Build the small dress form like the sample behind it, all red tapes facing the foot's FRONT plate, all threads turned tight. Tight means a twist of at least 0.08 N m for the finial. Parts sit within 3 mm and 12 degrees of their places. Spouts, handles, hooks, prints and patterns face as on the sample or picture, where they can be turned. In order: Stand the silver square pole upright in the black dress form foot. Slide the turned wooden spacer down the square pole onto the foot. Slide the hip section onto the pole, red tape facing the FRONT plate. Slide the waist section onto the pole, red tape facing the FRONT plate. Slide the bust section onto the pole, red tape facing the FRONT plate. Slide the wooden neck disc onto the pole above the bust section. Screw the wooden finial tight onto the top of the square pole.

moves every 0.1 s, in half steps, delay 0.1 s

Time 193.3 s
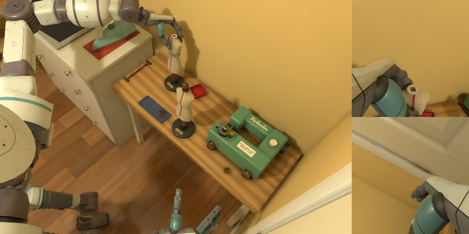C559 R521727303541488590591499458119t521486652i530630654m506630655e389800224 L504718485542580457430499428047t521478654i534414655m509407654e347675479

L500514500t501485497i499508498m500507498
L500504500t500495499i500503499m500503499
Lt500501500i500499500m500499500
hold
Li500499500m500499500
Lt501500500i500499500m500499500
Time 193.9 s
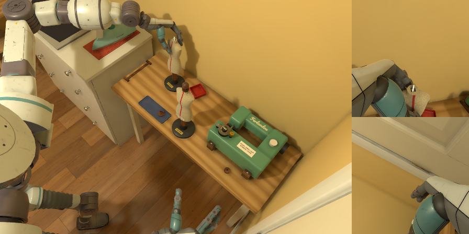C559 R521727303541488590591499458119t521486652i530630654m506630655e389800224 L504723485542580458431499428051t521480654i534412655m509406654e347674479

Lt500502500i500497500m500497500
Lt500506500i500492500m500493500
Lt500507500i500488500m500492500
Lt500503500m500496500
hold
Lt500498500m500501500
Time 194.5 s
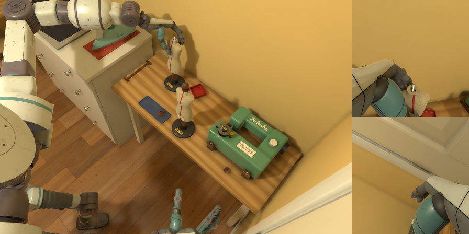C559 R521727303541488590591499458119t521486652i530630654m506630655e389800224 L504723485542580458431499428067t521486654i534400655m509398654e347674479

Lm500501500
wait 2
L494492504t500504500i500496500m500497500
L487480509t500506500i500494500m500494500
L479462519
L472448526
L472432524e476496492
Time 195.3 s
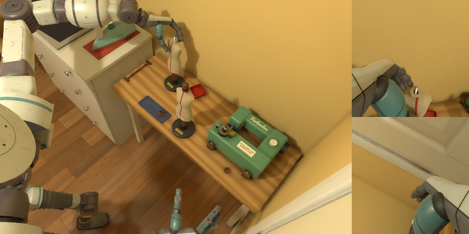C559 R521727303541488590591499458119t521486652i530630654m506630655e389800224 L501718487542580458431499428075t521489654i534394655m509394654e344673478

L479420515500496502500e482498495
L501414486502490504500e508502503
L523410459502484506500e533506510
L536414442501480510500e557512516
L540416438501478510500e581520519
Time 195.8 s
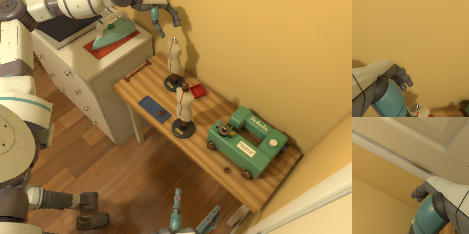C559 R521726303541488590591499458119t521486652i530630654m506630655e389800224 L499697486543581461436498423076t521490653i534394655m509393654e344673478

L542422433501476510500
L545424429501474510500
L547434421501474512500
L550444415501472512500
L552458407501470512500e677526487
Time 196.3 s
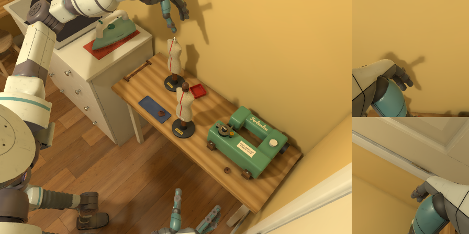C559 R521726303541488590591499458119t521486652i530630654m506630655e389800224 L510676469544586472456493411076t521490653i534394655m509393654e373681482

L552472405501470514500e672512475
L543484417501474512500
L532496434503480510500e598490474
L528504446501484508500e570480478
L525506448502486506500e551458481
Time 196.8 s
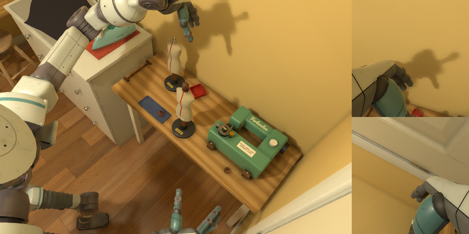C559 R521727303541488590591499458119t521486652i530630654m506630655e389800224 L521669448541590484480491402076t521490653i534394655m509393654e411683477

Re500500496 L526512446502486506500e535442484
Re502498494 L526512446500486506500e529432484
L525516448500486506500e529434480
L528522440499484508500e538428472
L533534422501482508500e551420461
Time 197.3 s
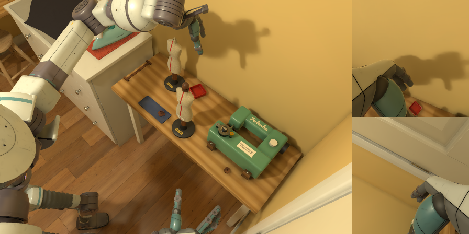C559 R521727303541488590591499458119t521486652i530630654m506630655e389800223 L528672434538592490494491401076t521490653i534394655m509393654e421669472

L538544410501478508500e563422450
L538550408501478510500e574434441
L538554410501480510500e576448437
L536556412499482508500e576462435
L534562414499482508500e573464431
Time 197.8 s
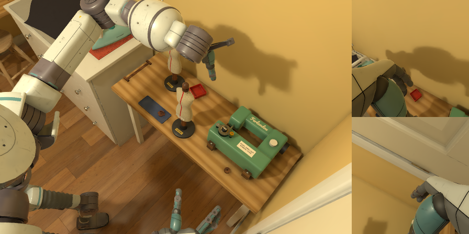C559 R521727303541488590591499458119t521486652i530630654m506630655e389800223 L537684411531595498515493401076t521490653i534394655m509393654e439650458

L532560414499482508500e567452422
L532560414500484506500e564442412
L532562414502484506500e562452410
L529564416502486506500e566474408
L529566418500486506500e564488410
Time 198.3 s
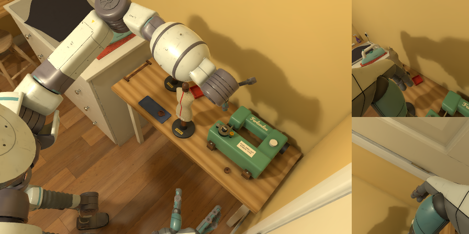C559 R521726303541488590591499458119t521486652i530630654m506630655e389800224 L545701388525597503532495405076t521490653i534394655m509393654e457638436

L529566420500486506500e564506414
L529566418500486506500e564524416
L527568418500488506500e558514406
L527566418500488504500e550514407
L527562420500488504500e550532413
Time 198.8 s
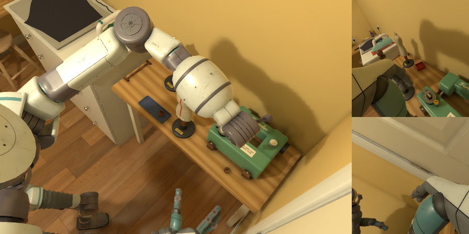C559 R521727303541488590591499458119t521486652i530630654m506630655e389800224 L553720366518598507544498410076t521490653i534394655m509393654e475639411

L525564427500488504500e547548423
L522552441500490504500e534540436
L513536461
L505518478500498500500
L501506490
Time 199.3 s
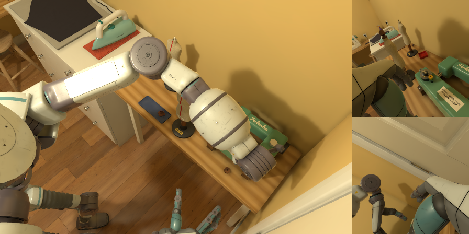C559 R521727303541488590591499458119t521486652i530630654m506630655e389800223 L559734349514599509553500415076t521490653i534394655m509393654e486648391

hold
hold
hold
hold
hold
